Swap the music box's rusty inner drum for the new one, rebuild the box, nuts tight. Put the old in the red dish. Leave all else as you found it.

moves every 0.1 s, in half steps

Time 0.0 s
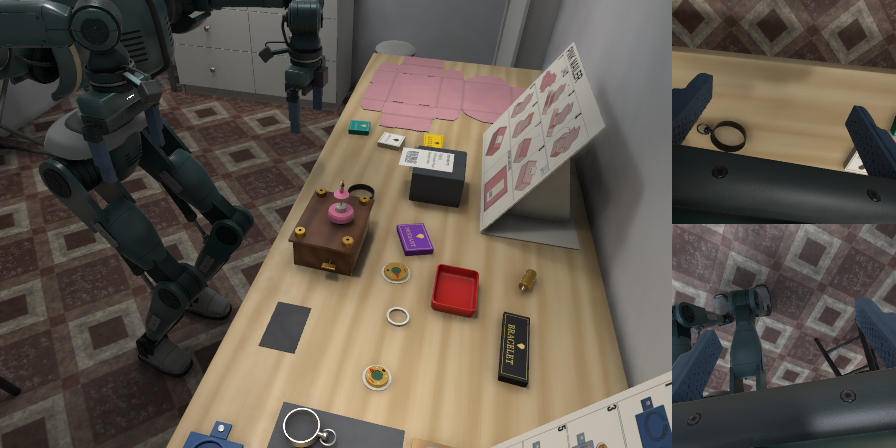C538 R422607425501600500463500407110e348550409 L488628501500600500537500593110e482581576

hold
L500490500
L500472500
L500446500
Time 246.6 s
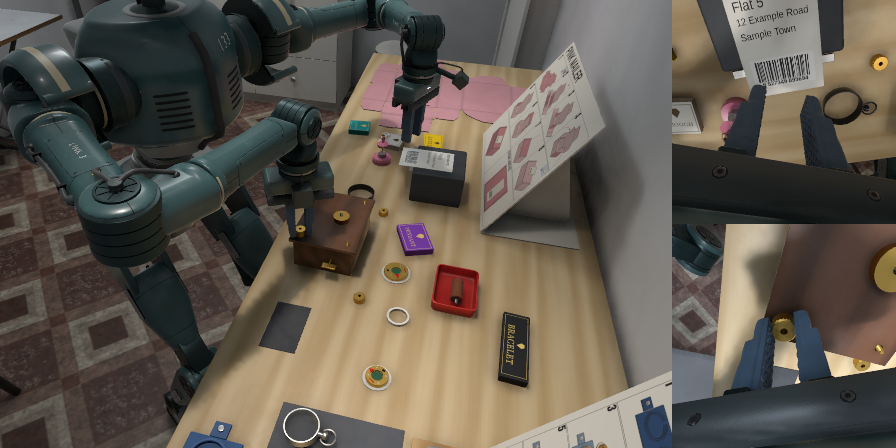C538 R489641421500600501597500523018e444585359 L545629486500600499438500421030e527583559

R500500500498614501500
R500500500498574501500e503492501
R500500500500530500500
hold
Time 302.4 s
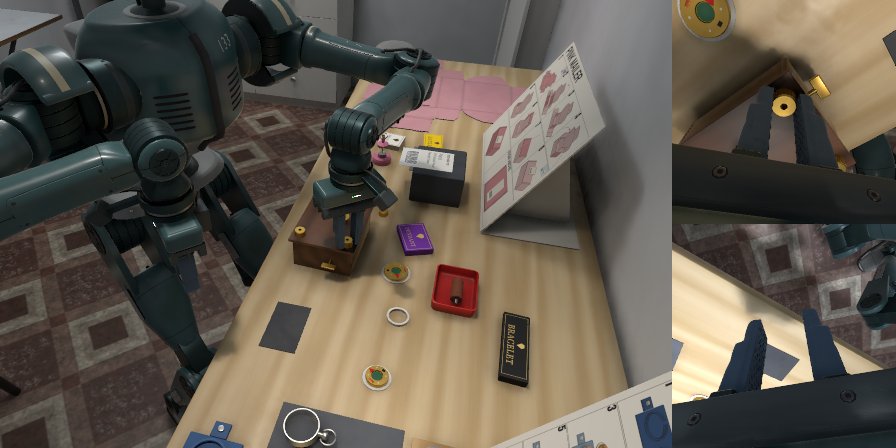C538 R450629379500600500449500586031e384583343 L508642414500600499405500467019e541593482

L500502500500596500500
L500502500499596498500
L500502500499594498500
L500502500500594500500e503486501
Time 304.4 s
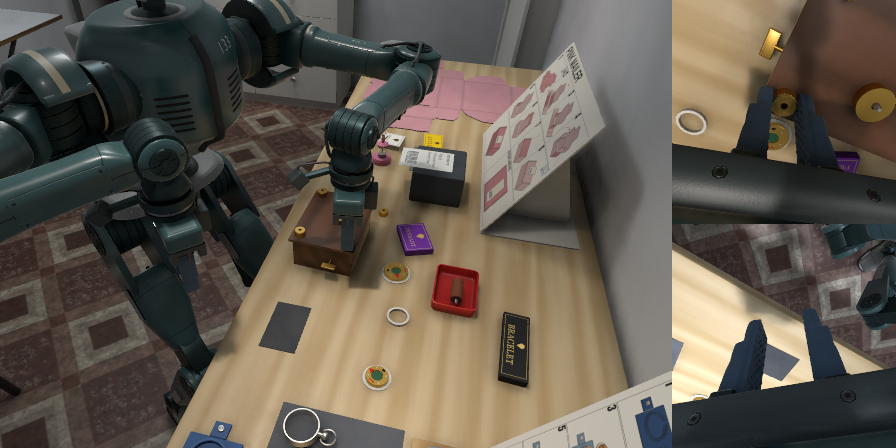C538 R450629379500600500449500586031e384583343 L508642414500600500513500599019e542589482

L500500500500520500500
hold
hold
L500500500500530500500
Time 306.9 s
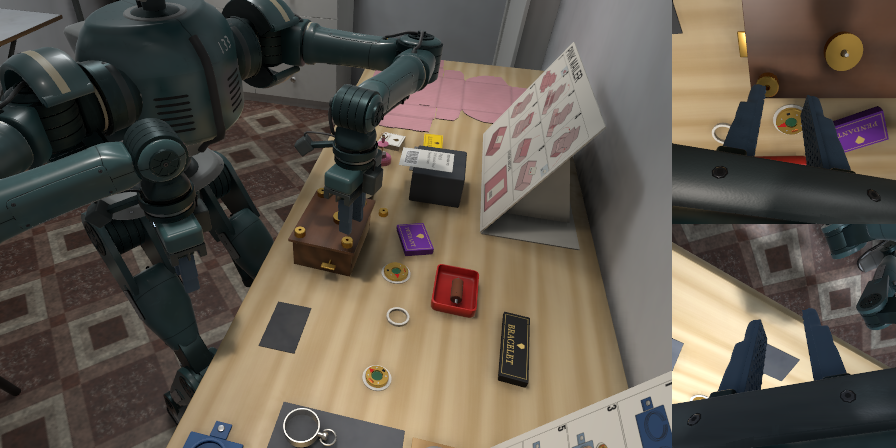C538 R450629379500600500449500586031e384583343 L510634417500600500551500586031e543586485

L543488589500416500500
L550500604500410500500
L550502608500408500500e508496622
L549500606503408501500e497494623
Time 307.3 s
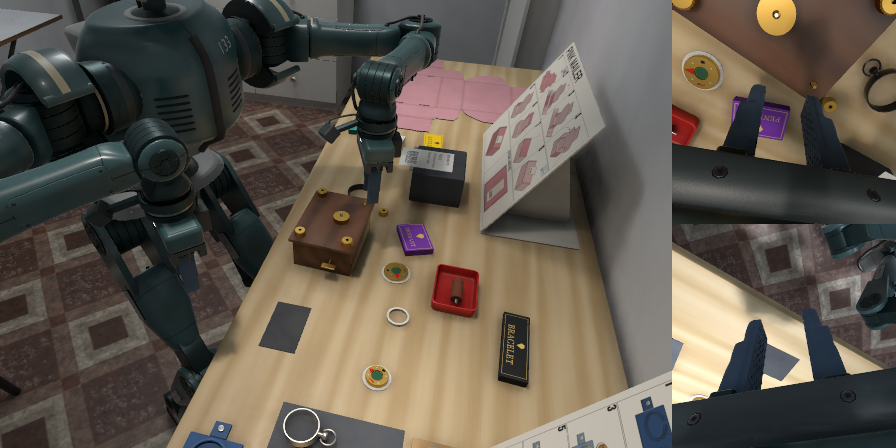C538 R450629379500600500449500586031e384583343 L521633440500600499483501599031e546585508

L548504602503408501500e488496619
L542526585501408502500
L532552565500408500500
L518578536502408499500
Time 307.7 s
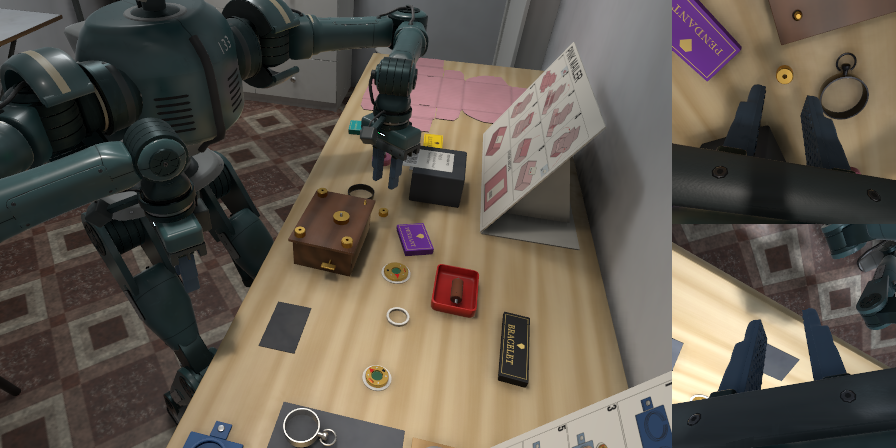C538 R450629379500600500449500586031e384583343 L529640456500600499426501567031e543586530

L506590513502410499500
L501576502503424501500
L500550500500440500500
L499522498500466500500
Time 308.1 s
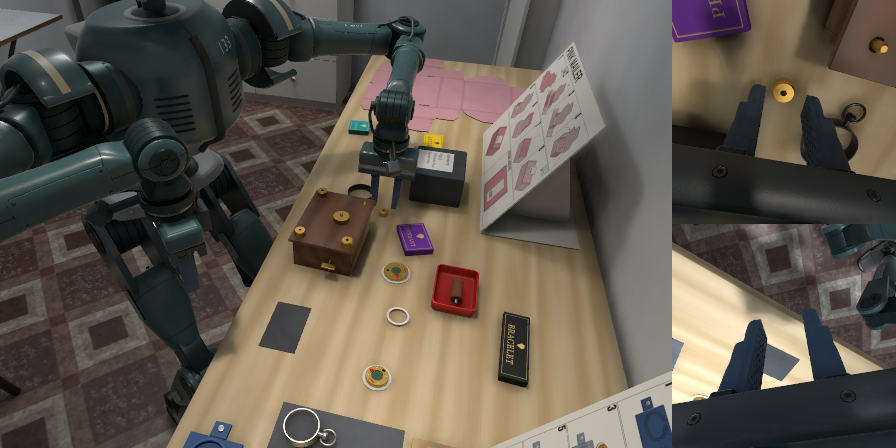C538 R450629379500600500449500586031e384583343 L529654457500600500403500522031e542592532

L500508500500488500500
hold
hold
L500510500
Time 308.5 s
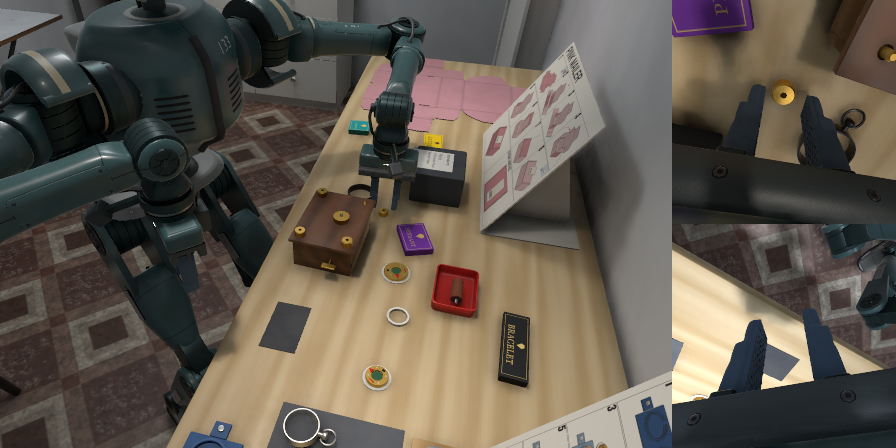C538 R450629379500600500449500586031e384583343 L529654457500600500402500521031e542593532

L500522500
L501528502
L501524502
L501514502
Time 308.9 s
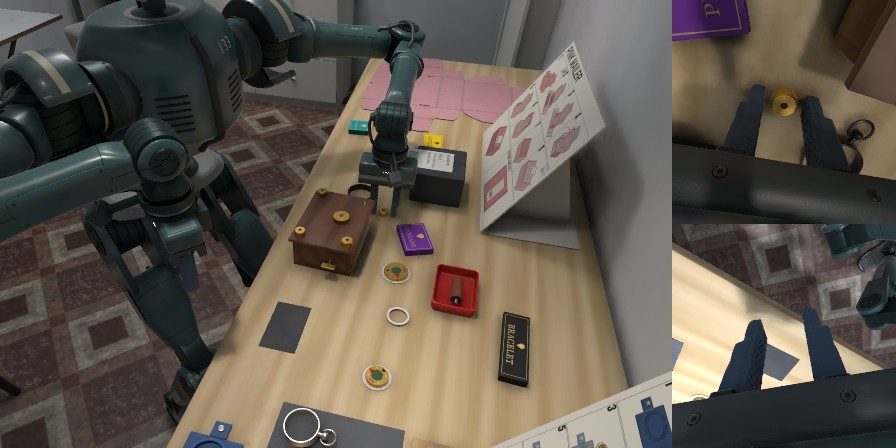C538 R450629379500600500449500586031e384583343 L529659458500600500402500521031e542595532

L500506500500500500469
hold
hold
L497500499500500500500
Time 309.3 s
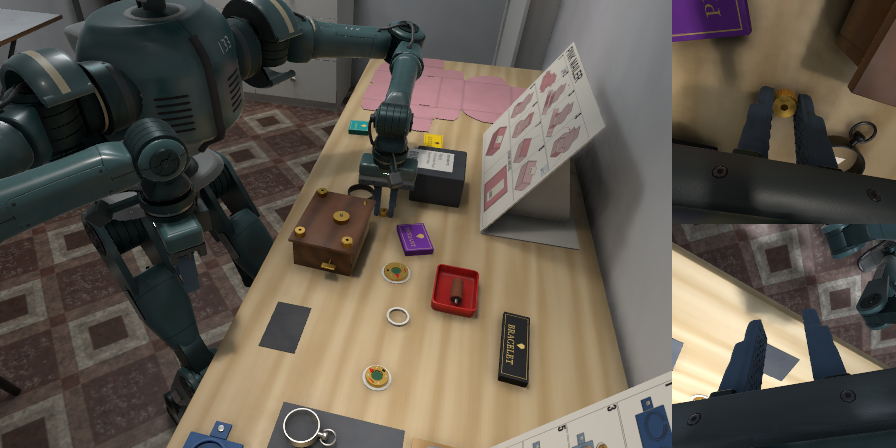C538 R450629379500600500449500586031e384583343 L530660457500600500402500521018e541595532

hold
L500500500
hold
L500490500
L500480500500496500500
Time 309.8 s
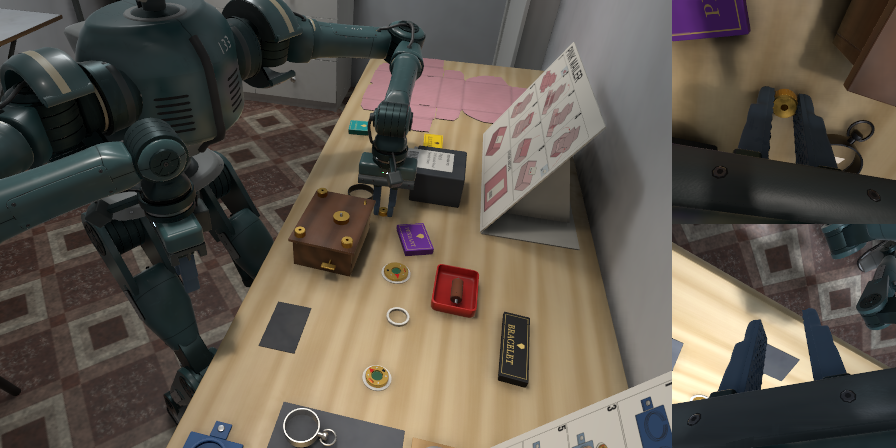C538 R450629379500600500449500586031e384583343 L529658457500600500402500520018e542595532

L500466500500476500500
L500456500500450500500e501482504
L500444500500426500500e502476499
L500436500500410500500
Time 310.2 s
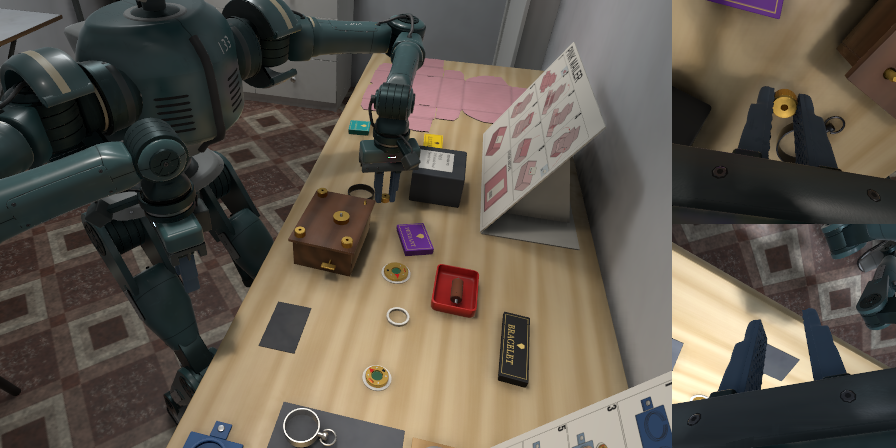C538 R450629379500600500449500586031e384583343 L529648457500600500402500481018e542591532

L499432498500402500500
L497434497501398502500
L490444489501398502500
L481456479503398501500
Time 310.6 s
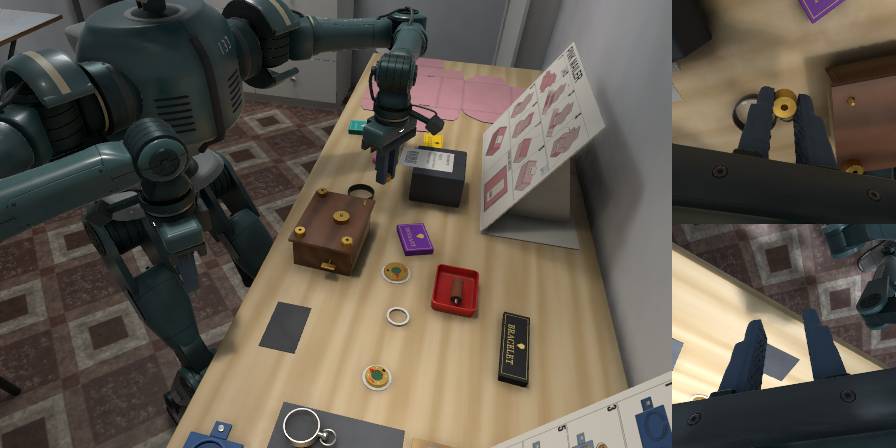C538 R450629379500600500449500586031e384583343 L528636456500600500440500420018e542588531

L471472467502400499500e513486456
L464486459502400499500e514488447
L460494454500398500500e513492441
L461500456501398502500
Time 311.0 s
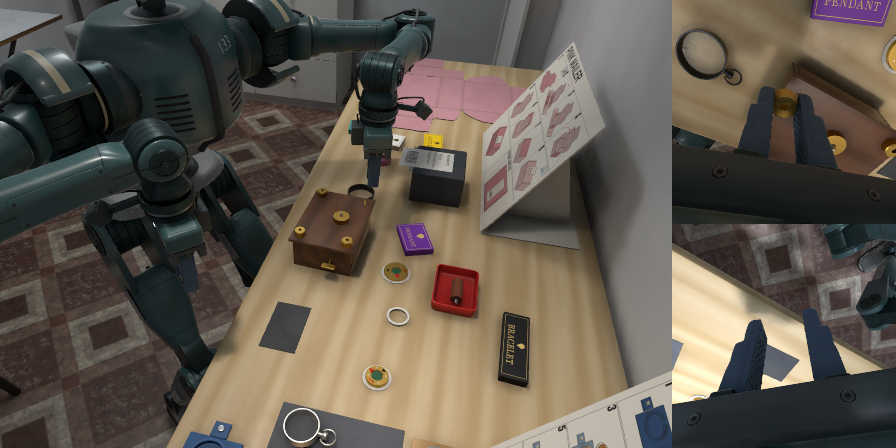C538 R450629379500600500449500586031e384583343 L521633447500600500508500400018e545585520

L470506466500398500500
L478514478500402500500
L488514489500414500500
L496512495500432500500
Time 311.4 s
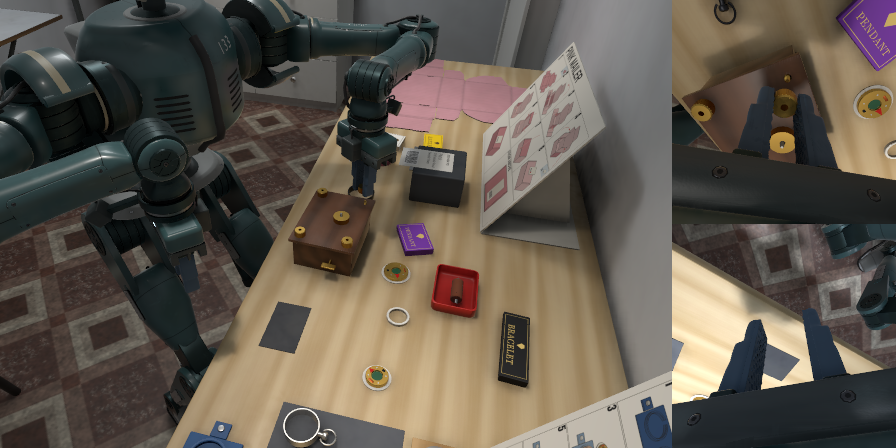C538 R450629379500600500449500586031e384583343 L517635443500600500566500425018e546586513

L499508498500462500500
L500504500500486500500
hold
hold
hold
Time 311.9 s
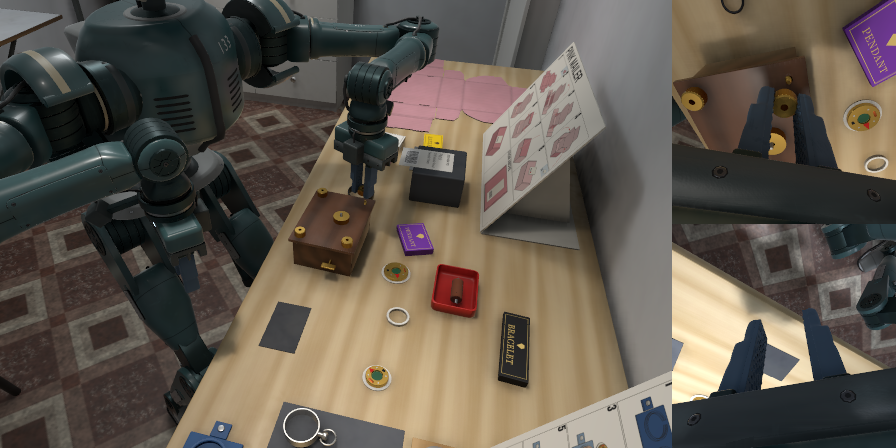C538 R450629379500600500449500586031e384583343 L516636443500600500574500433018e546587513

L503504501
L505506503
L506510504
L506510504
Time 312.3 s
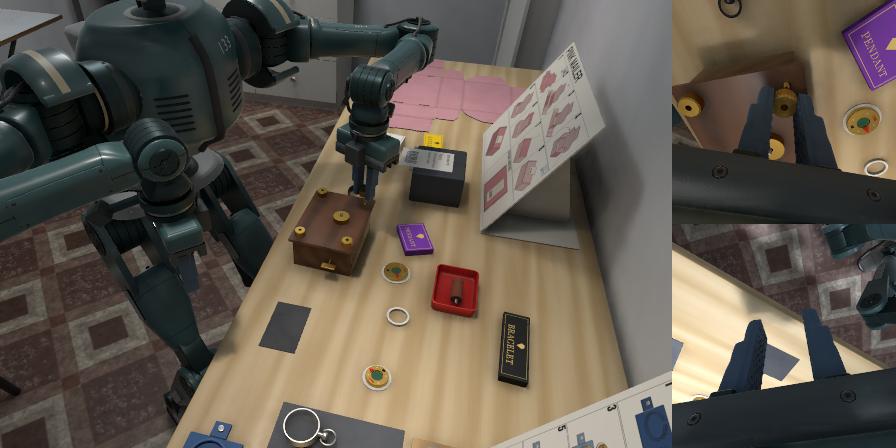C538 R450629379500600500449500586031e384583343 L517637444500600500574500433018e546588514

L505510503
L505508503
L503508501
L501510502
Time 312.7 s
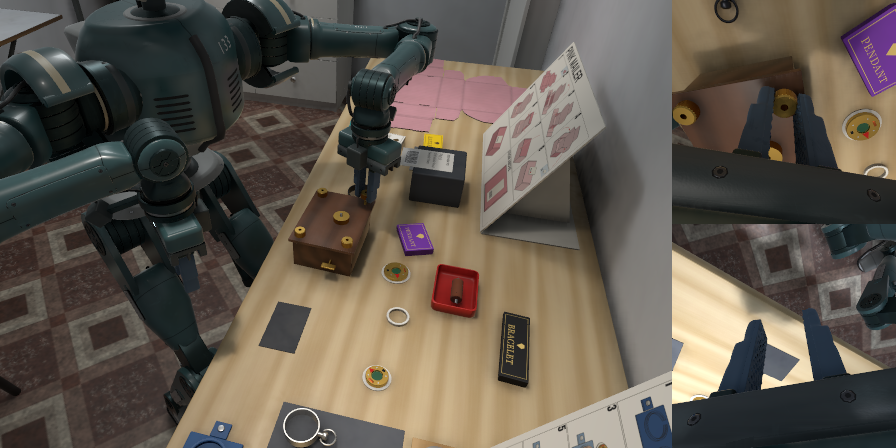C538 R450629379500600500449500586031e384583343 L518639444500600500574500433018e546588515

L500512500
L500512500
L500510500
L500510500
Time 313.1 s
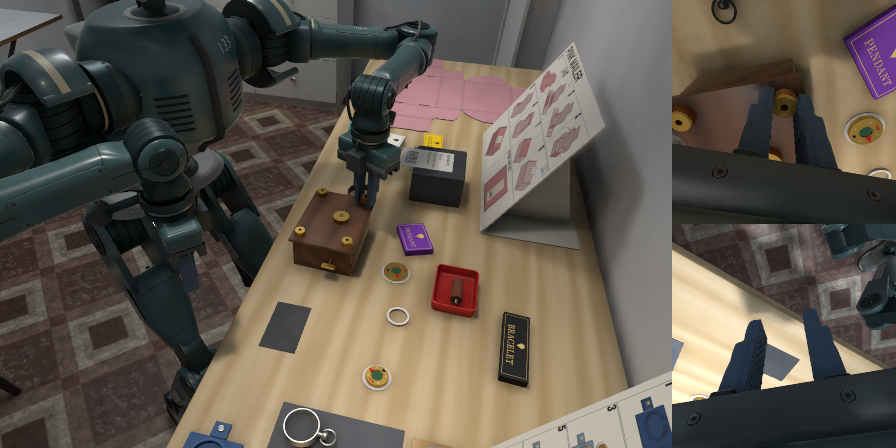C538 R450629379500600500449500586031e384583343 L518641444500600500574500433018e546589515

hold
hold
L500502500500548500500e500496500
L500500500500598500500
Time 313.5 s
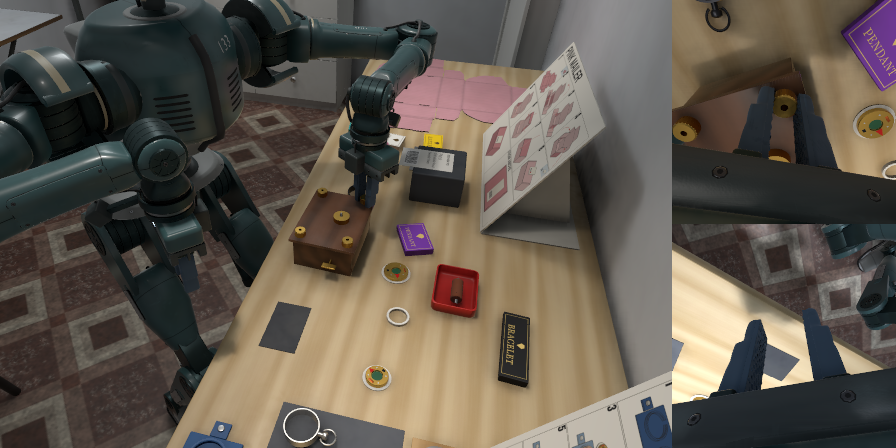C538 R450629379500600500449500586031e384583343 L518642444500600500566500425018e546589515

L500500500500622500500
L502500499500622500500
L502500499498624501500e500490500
L502500499498624501500
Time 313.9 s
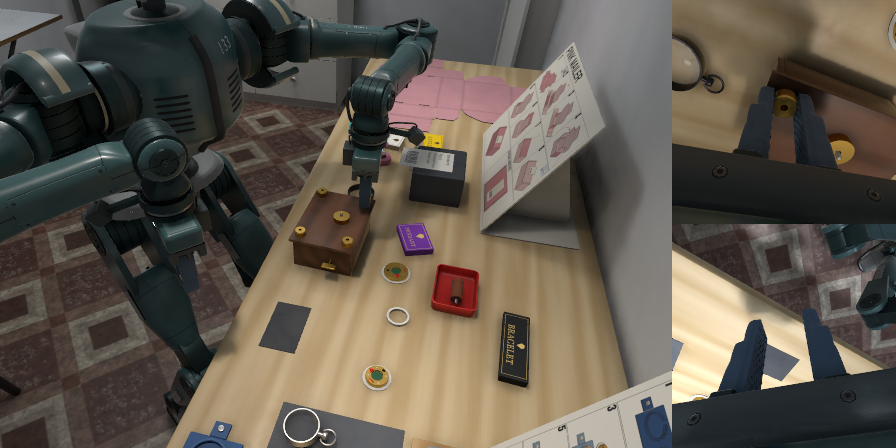C538 R450629379500600500449500586031e384583343 L518642444500600500473500404018e546589515

L501500497500622500500
L501500497498622501500
L499500498498624501500
L499500498498624501500e499492498
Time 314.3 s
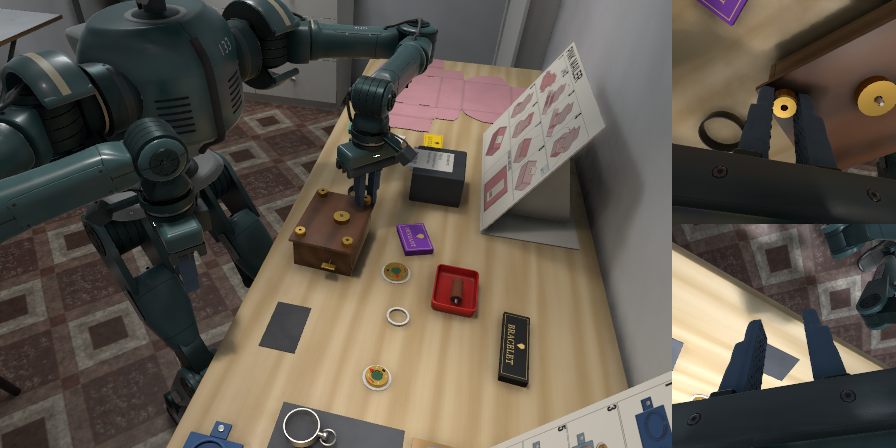C538 R450629379500600500449500586031e384584343 L518642444500600500409500459018e546589515

L499500498498624501500
L499500498498624501500
L497500499498624501500
L497500499498624501500
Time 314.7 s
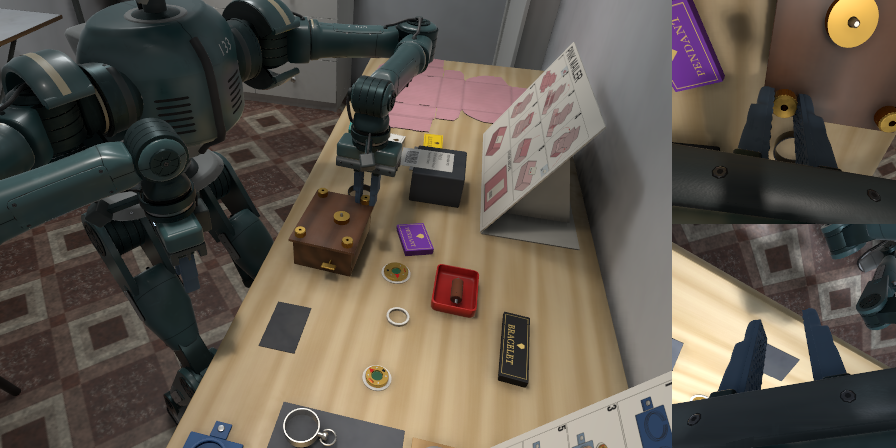C538 R450629379500600500449500586031e384584343 L519642444501600500410500545018e546588515

L497500499498624501500e498496501
Re498494501 L497500499499624503500
L497500499499624503500e499494498
L496500499499622503500
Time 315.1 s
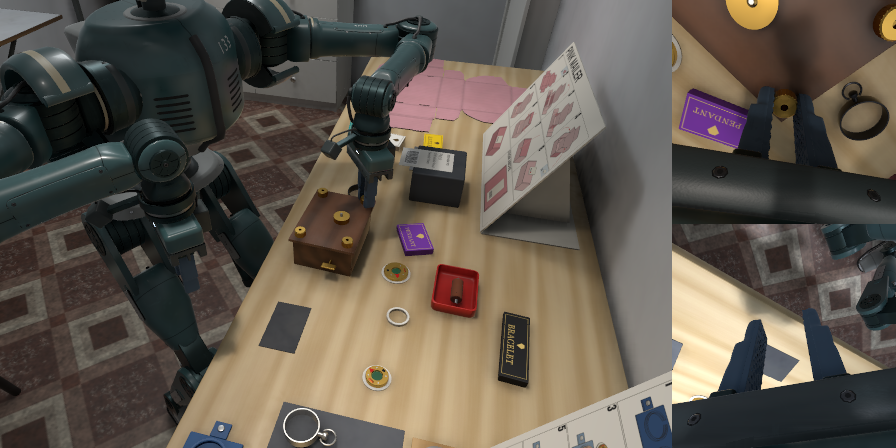C538 R450629379500600500449500586031e384583343 L519642444500600500478500598018e546587515

L496500499498624501500
L496500499500624500500
L496500499500624500500
L496500499500624500500e502492499
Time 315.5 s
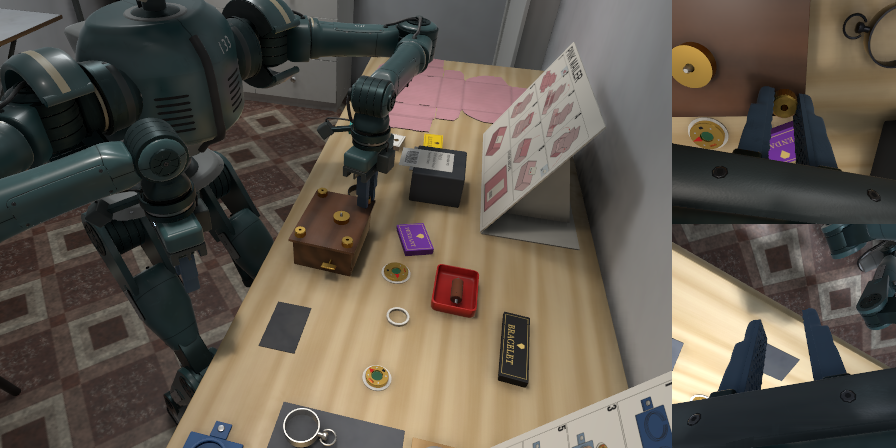C538 R450629379500600500449500586031e384583343 L519642444500600500561500579018e546587515

L496500501500624500500
L498500501500624500500
L498500501500624500500
L498500501500614500500
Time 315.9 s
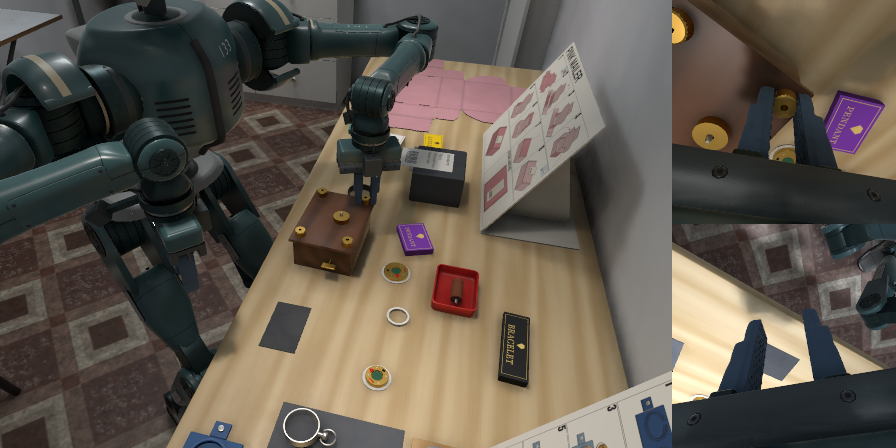C538 R450629379500600500449500586031e384584343 L518642444500600500600500503018e546587515

L498500501500574500500e499492498
L498500501500530500500
hold
hold
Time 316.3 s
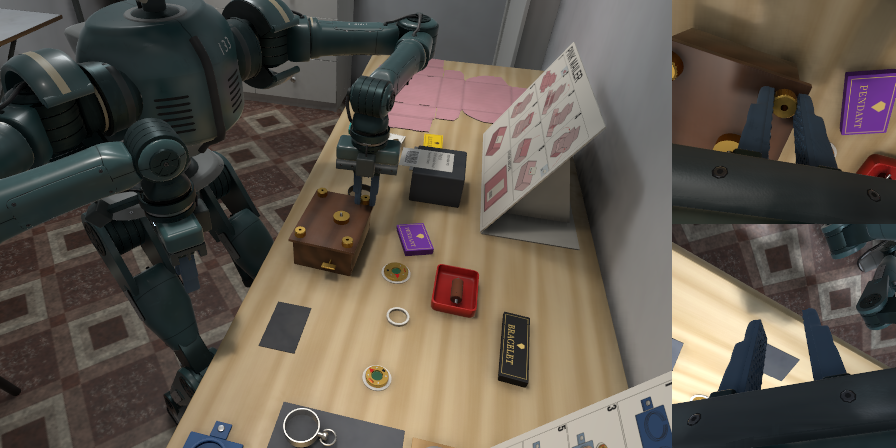C538 R450629379500600500449500586031e384583343 L518642444500600500598500481018e546586515

L500500500501450502510
L500500500501402502509
L500500500500378500500
L500500500500376500500
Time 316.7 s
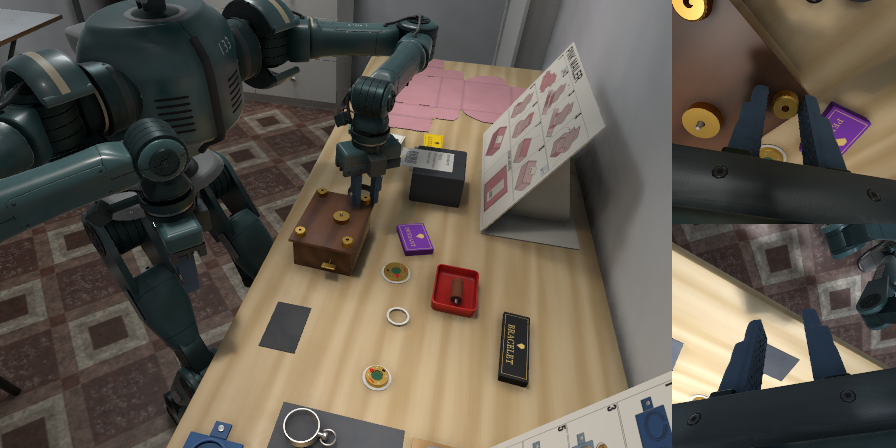C538 R450629379500600500449500586031e384583343 L518642444500600500589500545027e546587515

L500498500500376500500
L500498500500376500500
L500500500500376500500e499494498
L500502500501376502500
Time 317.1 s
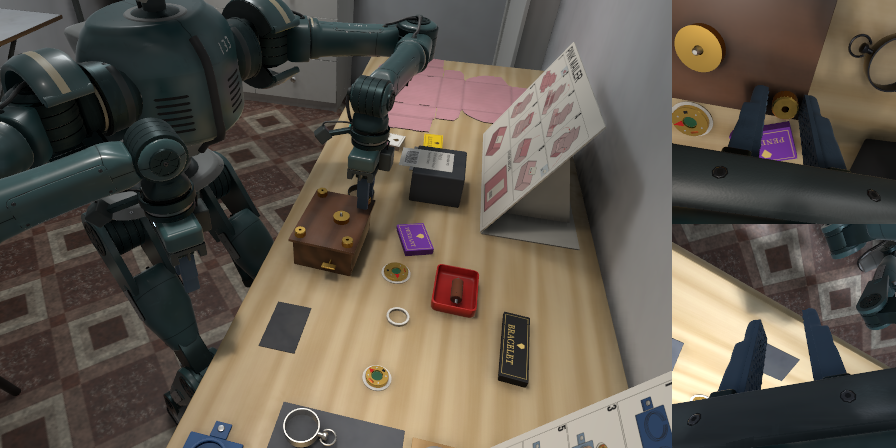C538 R450629379500600500449500586031e384583343 L518642444500600500521500598027e546587515

L500500500501376502500
L500500500502376499500
L500500500502378499500
L500500500500378500500
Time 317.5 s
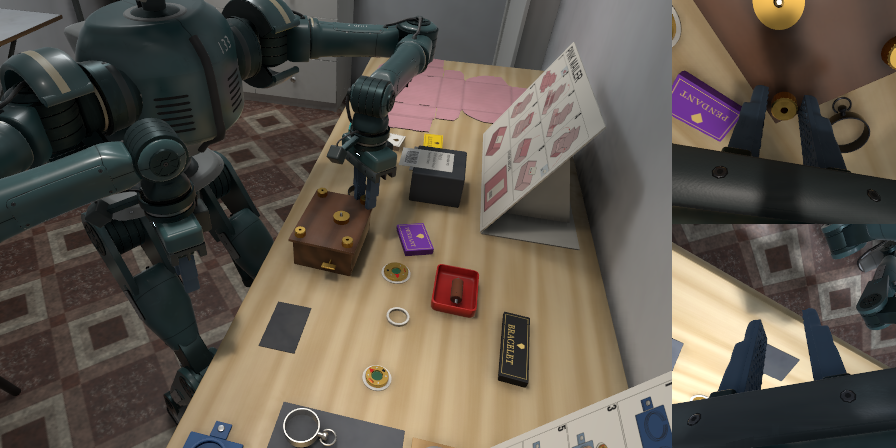C538 R450629379500600500449500586031e384583343 L518642444500600500438500579027e546588514

L500500500500376500500
L500500500500376500500e499496498
L500500500500376500500
L500500500500376500500
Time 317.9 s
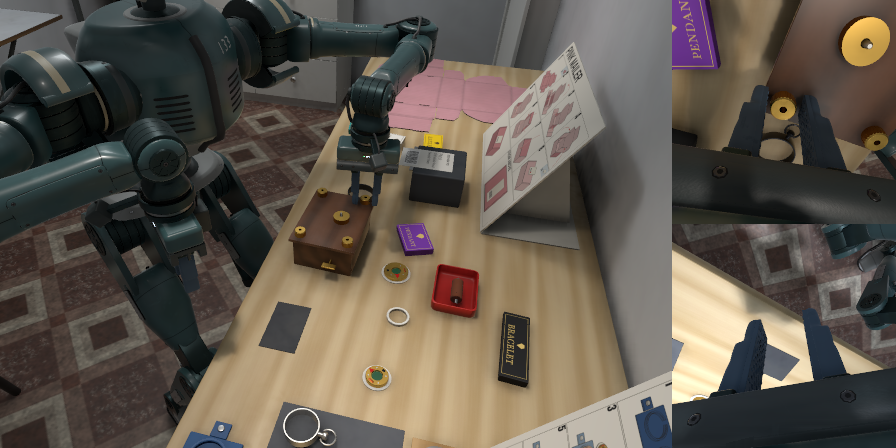C538 R450629379500600500449500586031e384583343 L518642444500600500400500501027e546588515

L500500500500376500500
L500500500500376500500
L500500500500378500500
L500500500502378499500e501498497
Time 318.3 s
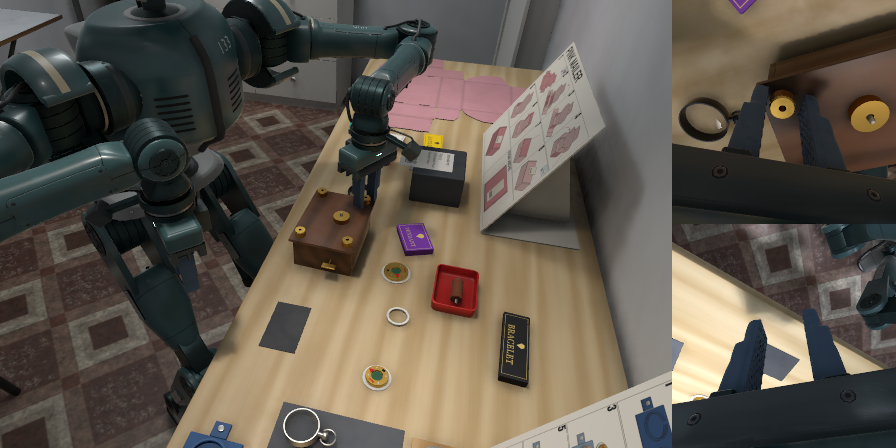C538 R450629379500600500449500586031e384583343 L518642444500600500436500424027e546589515

L500500500503376501500
L500500500500376500500
L500500500500376500500
L500500500500376500500
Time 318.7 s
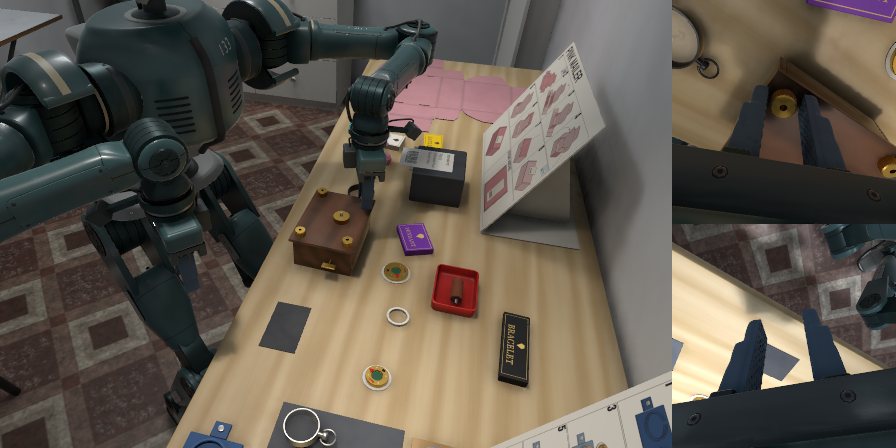C538 R450629379500600500449500586031e384584343 L518642444500600500519500402027e546589515

L500500500500376500500e499496498
L500500500500392500482
L500500500500474500500
L500500500501564502500
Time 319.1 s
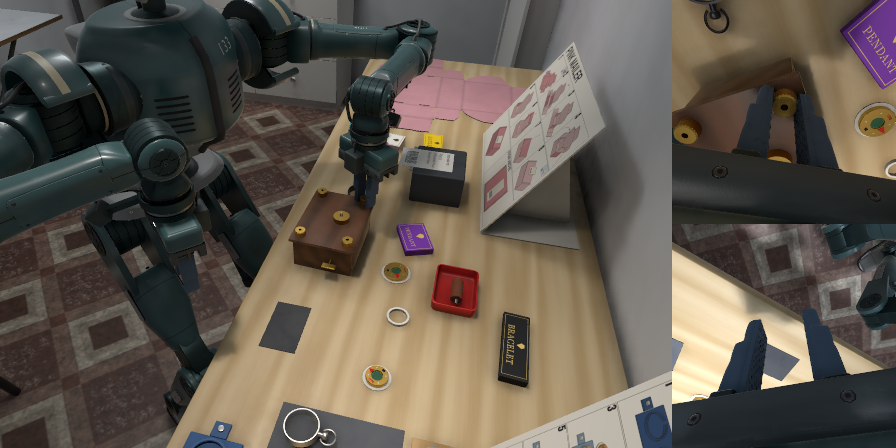C538 R450629379500600500449500586031e384583343 L518642444500600500565500424019e546589515

L500500500500614500500
L502500499500624500500
L502500499500624500500e501496502
L502500499498624501500
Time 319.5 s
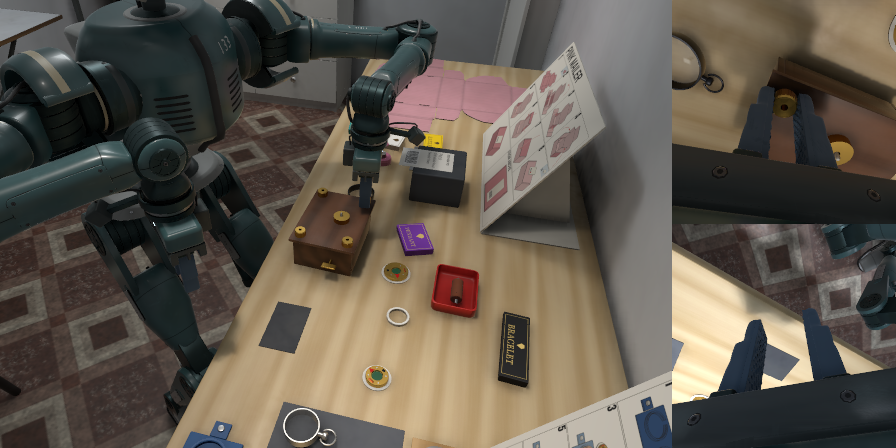C538 R450629379500600500449500586031e384583343 L518642444500600500475500403018e546589515

L499500498498624501500
L499500498498624501500e501496502
L499500498498624501500
L499500498498624501500
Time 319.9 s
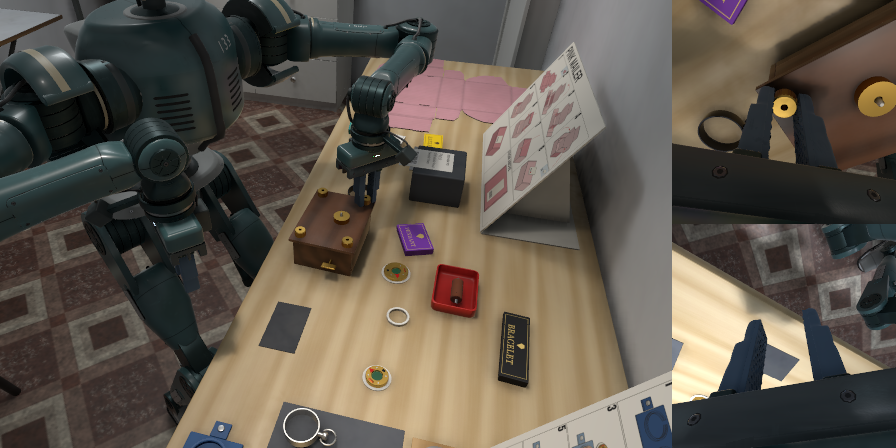C538 R450629379500600500449500586031e384583343 L518642445500600501409500458018e546588515

L499500498498624501500
L499500496498624501500e501496502
L499500496498624501500
L497500497498624501500
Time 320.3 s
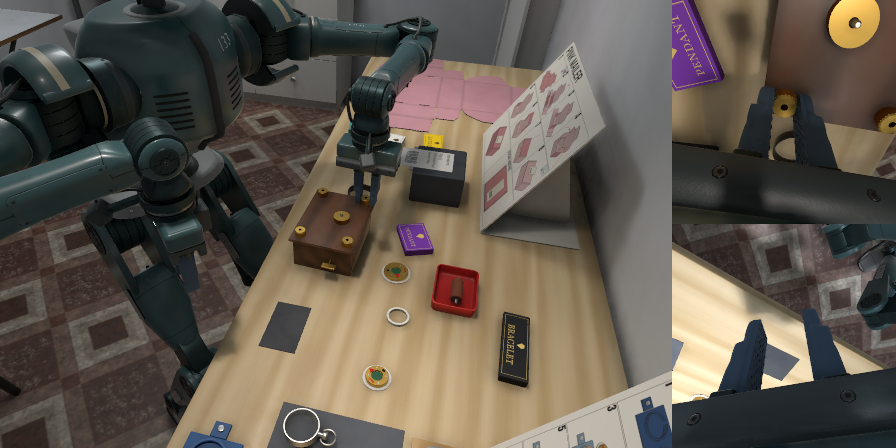C538 R450629379500600500449500586031e384582343 L519642444501600501410500544018e546588515

L497500497499624503500
L497500497499624503500e501496502
L495500497499624503500
L496500499499624503500
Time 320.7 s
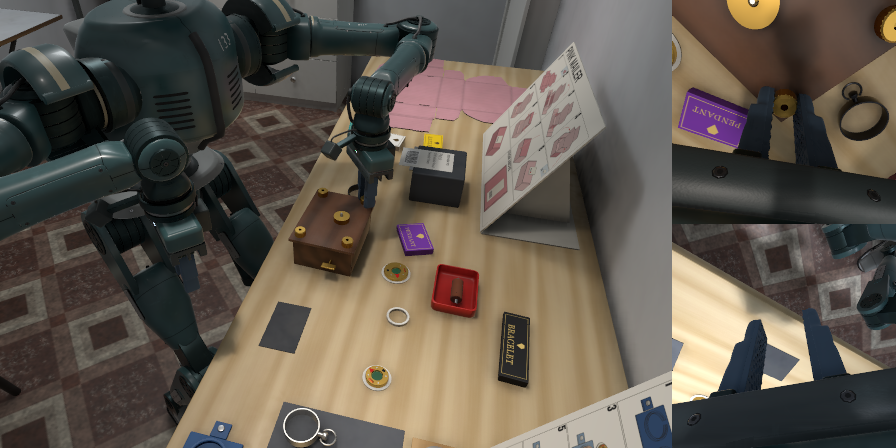C538 R450629379500600500449500586031e384582343 L519642444501600500466500594018e546587515

L496500499499624503500
L496500499499624503500
L496500499501624502500e501494497
L496500499501624502500
